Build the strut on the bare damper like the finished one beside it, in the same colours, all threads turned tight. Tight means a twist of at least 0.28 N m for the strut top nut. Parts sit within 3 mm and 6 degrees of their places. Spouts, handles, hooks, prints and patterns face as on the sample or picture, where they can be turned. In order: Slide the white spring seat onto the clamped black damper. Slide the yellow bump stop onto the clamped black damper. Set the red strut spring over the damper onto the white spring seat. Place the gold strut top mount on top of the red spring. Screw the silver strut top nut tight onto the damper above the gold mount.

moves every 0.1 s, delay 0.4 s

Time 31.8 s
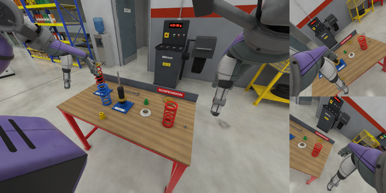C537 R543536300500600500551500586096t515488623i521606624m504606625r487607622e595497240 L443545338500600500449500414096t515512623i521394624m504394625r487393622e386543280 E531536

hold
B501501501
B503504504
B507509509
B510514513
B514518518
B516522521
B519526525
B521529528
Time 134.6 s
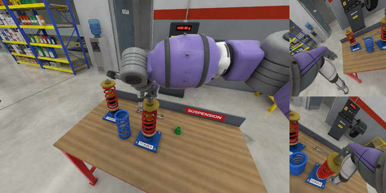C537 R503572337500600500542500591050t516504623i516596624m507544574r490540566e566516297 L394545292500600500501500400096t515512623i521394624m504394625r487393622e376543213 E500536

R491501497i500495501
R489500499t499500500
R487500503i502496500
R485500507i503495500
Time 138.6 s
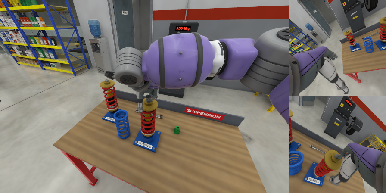C536 R502571338501600500548499588046t516504623i513587624m507544574r490540566e561515299 L394545292499600500501500400096t515512623i521394624m504394625r487393622e375543214 E500536

R506500489i496498501
R502501490i492494501
R498501491i489489501
R494501493i488484501
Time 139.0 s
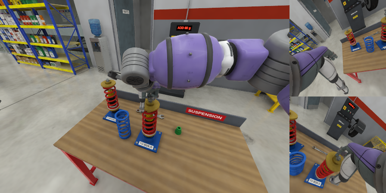C537 R503572336500600501543500590048t516504623i531593624m507544574r490540566e566515297 L394545292500600500501500400096t515512623i521394624m504394625r487393622e376543213 E500536

R490501495i489479501
R489502498t499500500i490475501
R489503501t498500500i493473501
R491503503i496471501
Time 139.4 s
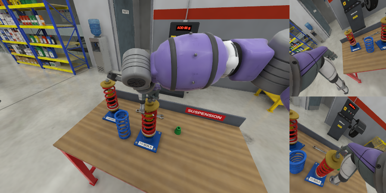C537 R502572334500600501542499591054t516505623i527603623m507544574r490540566e566515297 L394545292500600500501500400096t515512623i521394624m504394625r487393622e376543212 E500536

R494503504i498472500
R499504504i499475499
R505501506i499497500
R509500505i499513501
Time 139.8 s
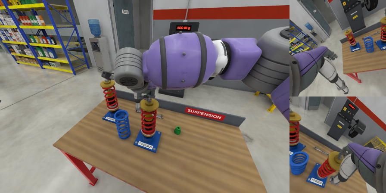C537 R498571336500600501543499590049t514505623i516595623m507544574r490540566e561515298 L394545292500600500501500400096t515512623i521394624m504394625r487393622e376543213 E500536

R511500501i499517501
R511500499t501500500i499519500
Ri498522500
Ri496524499
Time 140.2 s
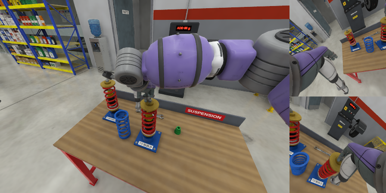C537 R499572338500600500542500591038t514505623i516572623m507544574r490540566e562516298 L394545292500600500501500400096t515512623i521394624m504394625r487393622e376543213 E500536

Ri497527499
Ri494529498
R502500504i496532497
R494501504i495533495
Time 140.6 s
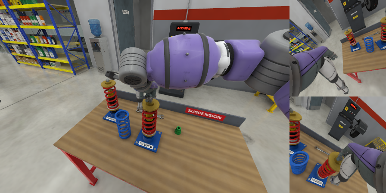C536 R501572337499600500541501591039t514505623i519575624m507544574r490540566e565516298 L394545292500600500501500400096t515512623i521394624m504394625r487393622e376543213 E500536

R495501505i494531494
R501500504i495507497
R508499503i500487503
R512499500i502481504
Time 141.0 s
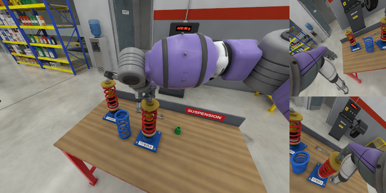C536 R499572338500600500542500591052t515505623i516599623m507544574r490540566e562516298 L394545292500600500501500400096t515512623i521394624m504394625r487393622e376543213 E500536

R513500496t499500500
R512500493i501493501
R509501490i500494501
R504500488i500493501
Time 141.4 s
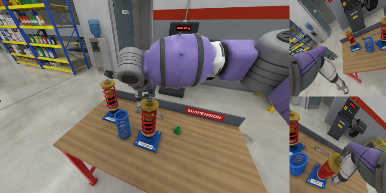C537 R501572338500600500543500590050t515505623i514597623m507544574r490540566e564516298 L394545292500600500501500400096t515512623i521394624m504394625r487393622e376543213 E500536

R498500490i501493501
R493500492i500497500
R489500496i501500500
R487500500t501499500i501501500
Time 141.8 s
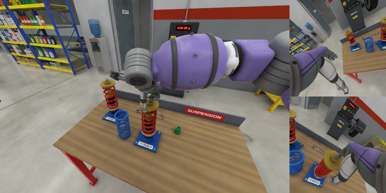C537 R505572335500600500543500590047t514505623i515590624m507544574r490540566e568516297 L394545292500600500501500400096t515512623i521394624m504394625r487393622e376543213 E500536

R485500504i502501500
R485500509
R489500512i503505500
R496500513i502505500
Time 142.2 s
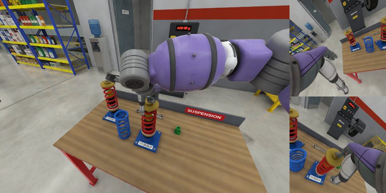C537 R502572333500600500544500590046t514505623i512587624m507544574r490540566e564515298 L394545292500600500501500400096t515512623i521394624m504394625r487393622e375543213 E500536

R502500511i501505500
R506500508i499501500
R510500504
R513500500i498500500
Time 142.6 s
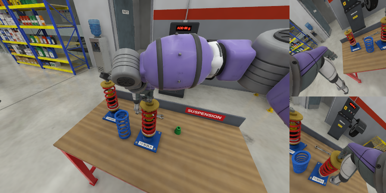C537 R497572336500600500543500590047t515504623i516589624m507544574r490540566e560516298 L394545292500600500501500400096t515512623i521394624m504394625r487393622e376543213 E500536

R514500496i498499500
R514500492
R511500488i497495500
R505500487i498494500
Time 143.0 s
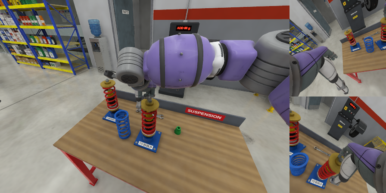C537 R501572339500600500542500591048t515504623i517591624m507544574r490540566e564516298 L394545292500600500501500400096t515512623i521394624m504394625r487393622e376543213 E500536

R498500490i499494500
R493500493i501499500
R490500496i501501500
R488500499
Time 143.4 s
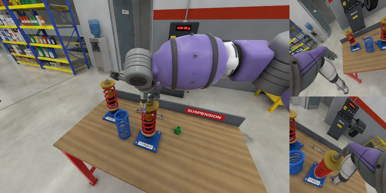C537 R505572335500600500543500590047t515504623i514589624m507544574r490540566e568516297 L394545292500600500501500400096t515512623i521394624m504394625r487393622e376543213 E500536

R486500504i502502500
R485500508
R488500512i504505501
R495501513i502505500
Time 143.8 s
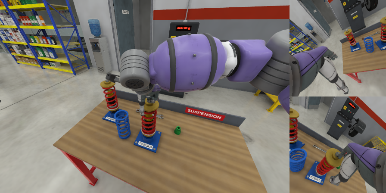C536 R502572333500600500544500590047t515504623i512588624m507544574r490540566e565516298 L394545292500600500501500400096t515512623i521394624m504394625r487393622e375543213 E500536

R502501511i501504500
R507500507i499500500
R506499504
R503500502
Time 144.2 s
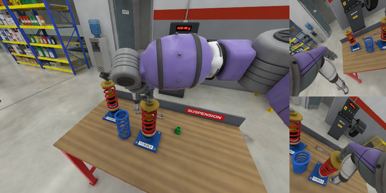C537 R497572336500600500543500590048t515504623i516590624m507544574r490540566e560516298 L394545292500600500501500400096t515512623i521394624m504394625r487393622e376543213 E500536

hold
R501500500i498500499
hold
R499499502t501504495i499494490
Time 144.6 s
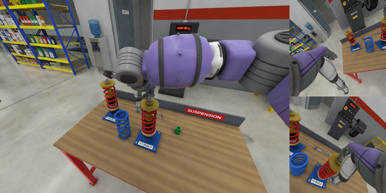C537 R499572339500600500543500590047t515504623i516589624m507544574r490540566e562516298 L394545292500600500501500400096t515512623i521394624m504394625r487393622e376543213 E500536

R496498504t501509488i500489484
R497495505500498500500t501511484i501489485
R502493505500495500500t501511488i502490492
R509494506500490500500t501511493i502490498
R513498508500485500500t501510498i501495500
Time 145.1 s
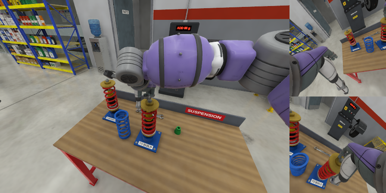C537 R499572339500600500543500590042t515506621i515584619m507544574r490540566e561516298 L394545292500600500501500400096t515512623i521394624m504394625r487393622e376543213 E500536

R516500509500483500500t500504499i500496500
R515501508500483500500
R511505506500487500500t500499500i500498500
R506511503500493500500e511504497
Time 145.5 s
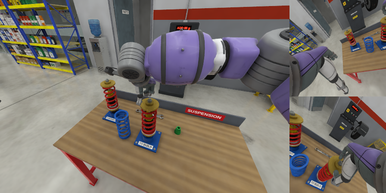C537 R501570342500600500533500594021t517520607i517570608m507544574r490540566e567516297 L394545292500600500501500400096t515512623i521394624m504394625r487393622e376543213 E500536

R502514502500497500500t500502500e503505500
R500514501i500497499m500500499r500500499e500505501
R500511500t500502500i499500500m499500500r500499500
Ri500499500r500500499
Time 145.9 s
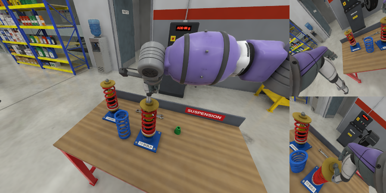C537 R506571345500600500512500599018t517523606i517568608m507544574r490540566e575518295 L394545292500600500501500400096t515512623i521394624m504394625r487393622e376543213 E500536

Ri500501500r500500501
Rt500501500i500501500
hold
Rm501500500
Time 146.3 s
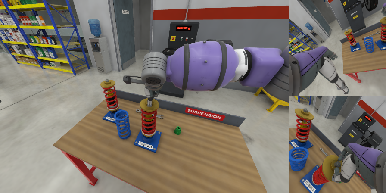C537 R506576345500600500511500599015t517525606i517567607m506544574r490540566e575519295 L394545292500600500501500400096t515512623i521394624m504394625r487393622e376543213 E500536

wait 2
R500501500t501503500i500497500
Rt501505500i501495500
R500502500
R500502500i500495500
Ri500495500
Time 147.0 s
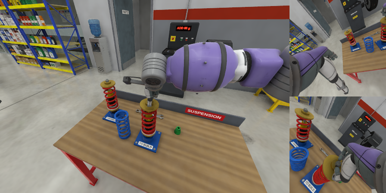C537 R506576345500600500511500599014t517527606i517568608m507544574r490540566e575519296 L394545292500600500501500400096t515512623i521394624m504394625r487393622e376543213 E500536

R500501500t500501500i500501500
Rt500501498i501496498r500500499
R500501500500502500500t501510495i502489494m500500497r500500497
R500500500500510500500t502518490i504481489
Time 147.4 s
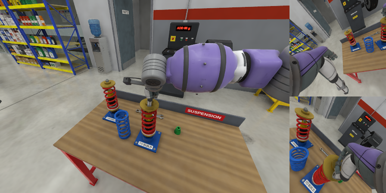C537 R506577345500600500511500599007t518531606i518562608m507544574r490540566e575520296 L394545292500600500501500400096t515512623i521394624m504394625r487393622e376543213 E500536

R500500499500519500500t502519490i504480488m500500497r500500497
R500500499500524500500t503521488i505479487m500500497r500500497
R500500499500522500500m500500497
R500501499501514500500i505478486m500500497r500500497
Rt502521488m500500497r500500497
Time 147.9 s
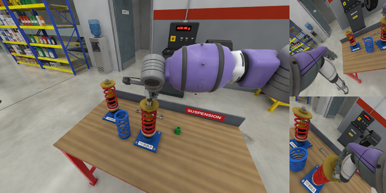C537 R506577345500600500521500598006t518532606i518562607m507544572r490540564e571520297 L394545292500600500501500400096t515512623i521394624m504394625r487393622e376543213 E500536

R500501500
Rm500500497r500501497
R500501500499501500500
R500501500499510500500m500500497
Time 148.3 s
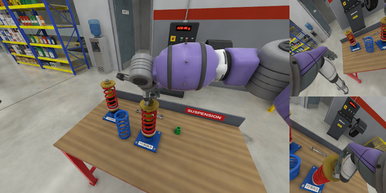C537 R506577345500600500545500589005t518532606i518562608m507544568r490540560e566520298 L394545292500600500501500400096t515512623i521394624m504394625r487393622e376543213 E500536

R500501499500519500500m500501498r500501499
R499501499501524500500
R499501499500523500500
R500501499500515500500m500501499r500501499
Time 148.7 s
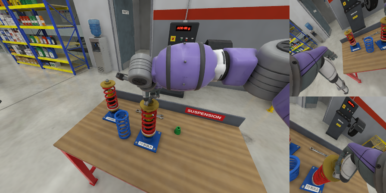C537 R506577345500600500548500588005t518532606i518561608m507544565r490541557e564520298 L394545292500600500501500400096t515512623i521394624m504394625r487393622e376543213 E500536

hold
hold
R500501499500510500500e490499501
R499502499500520500500e480492500
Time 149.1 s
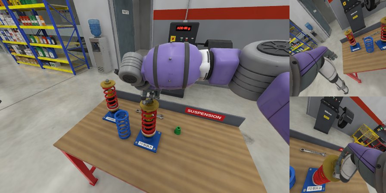C537 R506577345500600500573500568006t518532606i518562608m507545563r490542556e557521300 L394545292500600500501500400096t515512623i521394624m504394625r487393622e376543213 E500536

R499502499500525500500e474488499
R499501499500523500500e476488498
R500501499500514500500
hold
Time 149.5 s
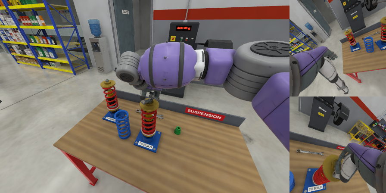C537 R506577345500600500581500559006t518532606i518562608m507545562r490543556e553519300 L394545292500600500501500400096t515512623i521394624m504394625r487393622e376543213 E500536

hold
hold
R499502499500512500500e488499500
R499501499500522500500e479499499
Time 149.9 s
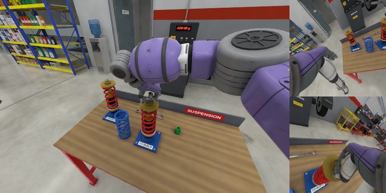C537 R506577345500600500593500536006t518532606i518561608m507545562r490543556e546517299 L394546292500600500501500400096t515512623i521394624m504394625r487393622e376543213 E500536

R499501499500516500500
R499501499500506500500
hold
hold
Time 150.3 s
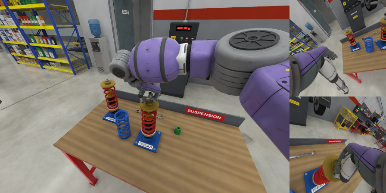C537 R506577345500600500597500524006t518532606i518561608m507545562r490543556e542516299 L394546292500600500501500400096t515512623i521394624m504394625r487393622e376543213 E500536

R499501500500511500500e493513502
R499501500500521500500
R499502499499517500500
hold
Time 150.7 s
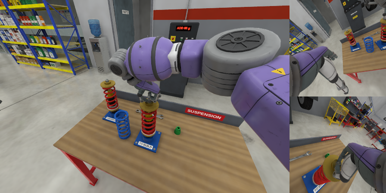C537 R506577345500600500599500515006t518532606i518561608m507545562r490543556e541517299 L394546292500600500501500400096t515512623i521394624m504394625r487393622e376543213 E500536

R499501499500501500500
hold
R499501499500502500500
R499502499500512500500e489503499
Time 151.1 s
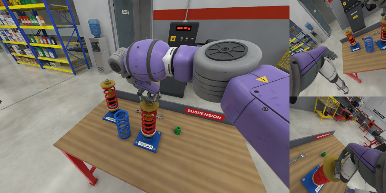C537 R506577345500600500600500494006t517532606i518562608m507545562r490543556e536521299 L394545292500600500501500400096t515512623i521394624m504394625r487393622e376543213 E500536

R499502499500520500500e480501497
R499502499500515500500
hold
hold
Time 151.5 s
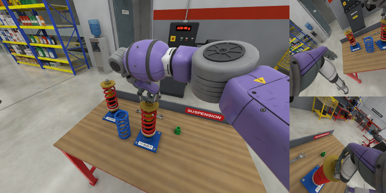C537 R506577345500600500599500490006t517532606i518561608m507545562r490543556e534521299 L394545292500600500501500400096t515512623i521394624m504394625r487393622e376543213 E500536

R499501499500501500500
hold
hold
R499502499500511500500e485498496
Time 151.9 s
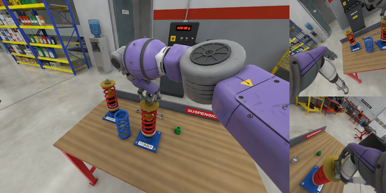C537 R506577345500600500596500473006t516532606i518561608m507545562r490543556e531521298 L394545292500600500501500400096t515512623i521394624m504394625r487393622e376543213 E500536

R499502499500521500500e473502493
R498502499500517501500
R498501499500507501500
hold
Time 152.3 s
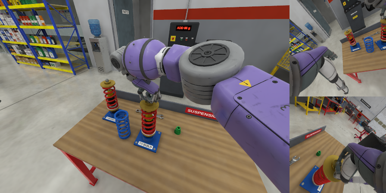C537 R506577345500600500596500471006t516532606i518561608m507545562r490543556e528521297 L394545292500600500501500400096t515512623i521394624m504394625r487393622e376543213 E500536

hold
Rt504517491i503483489
R499500499t501506498i501493497
R499499499t500499500i499500500
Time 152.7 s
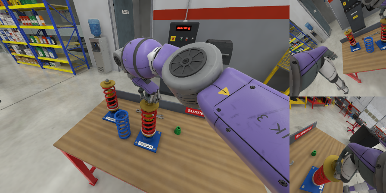C537 R506577345500600500588500453006t515532606i518561608m507545562r490543556e523522296 L394545292500600500501500400096t515512623i521394624m504394625r487393622e376543213 E500536

Rt499498500i498501500
Rt499498500i499502500
R499500500t500497501i500503500
Rt500494500i500507500m500499502r500499502
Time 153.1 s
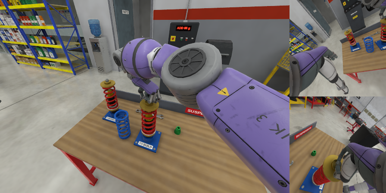C537 R506577345500600500588500453007t516532607i519561608m507545562r490543556e523522296 L394545292500600500501500400096t515512623i521394624m504394625r487393622e376543213 E500536

Rt501494500i499507499m500499505r500499505
Rt501496499i499505499m500499506r500497506
Ri499501499m500500506r500498506
R500495500t500496500i499504500m499500506r500499505e497494498
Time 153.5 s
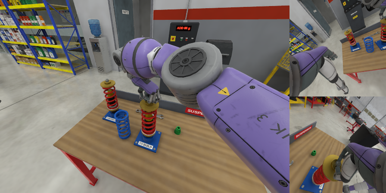C537 R505577345500600500588500453012t515528607i518565608m507545563r490543556e523522296 L394545292500600500501500400096t515512623i521394624m504394625r487393622e376543213 E500536

R500487500t499492501i499508500m499499505r500500504e493488496
R502479500m500499504e498484496
R506474498501498500500t500495500e507476498
R514471496502495499500r500500501e523466498
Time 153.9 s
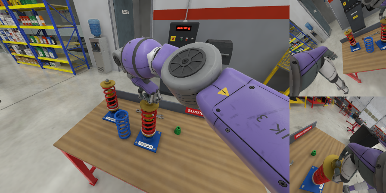C537 R505576345500600500588500453019t516523606i517570608m507544570r490540563e523521295 L394545292500600500501500400096t515512623i521394624m504394625r487393622e376543213 E500536

R525470493504492497500e542460497
R534468490506490497500e555461497
R539470488506489498500e558464491
R544472486506488498500e558465485
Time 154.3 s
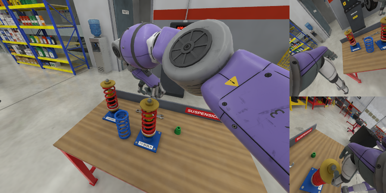C537 R508565344501600501590500456029t516516607i516578608m506543574r490540566e526511294 L394545292500600500501500400096t515512623i521394624m504394625r487393622e376543213 E500536

R545476485506488498500e557472481
R547479485506488498500
R549484485506488498500
R547490486507489498500
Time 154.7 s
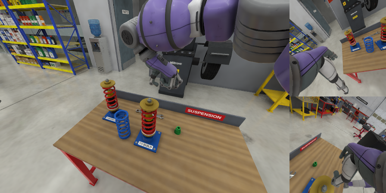C537 R525553340503599512596500471030t516516607i516578608m507543574r490540566e550494290 L394545292500600500501500400096t515512623i521394624m504394625r487393622e376543213 E500536

R543497487507489499500
R532502489505490499500
R522505493504492499500e531509487
R512505496502495500500e521511495
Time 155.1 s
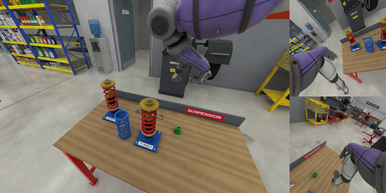C537 R545545334502597523599500488030t516516607i516578608m507543574r490540566e575487280 L394545292500600500501500400096t515512623i521394624m504394625r487393622e376543213 E500536

R505503499501498500500e510507499
hold
hold
hold
